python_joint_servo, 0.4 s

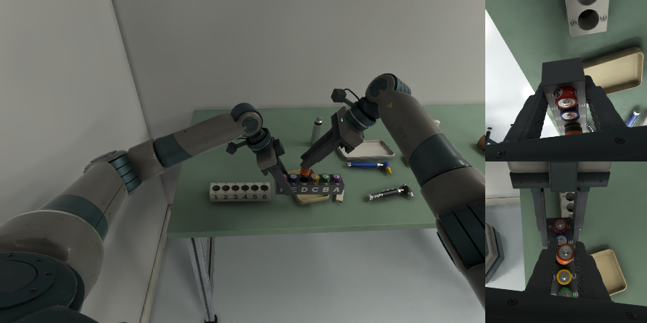R joints 76 -13 -47 39 -104 92 -67, 701 208 184, -20 52 -83, 93 36 0, 25. L joints 53 47 -48 100 76 -77 -16, 675 244 93, 27 -42 -87, 84 55 0, 50. Torso joints 758. Camera 130 50 635, 65 43 -63, 55 -84 0
right.servo_j([1.332, -0.219, -0.817, 0.681, -1.815, 1.612, -1.166])
right.gripper.move(0.025)
left.servo_j([0.922, 0.824, -0.840, 1.738, 1.320, -1.339, -0.287])
left.gripper.move(0.050)
torso.move(0.758)

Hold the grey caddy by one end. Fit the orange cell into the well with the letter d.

right.servo_j([1.327, -0.220, -0.817, 0.664, -1.809, 1.611, -1.178])
right.gripper.move(0.000)
left.servo_j([0.917, 0.828, -0.835, 1.742, 1.324, -1.331, -0.289])
left.gripper.move(0.040)
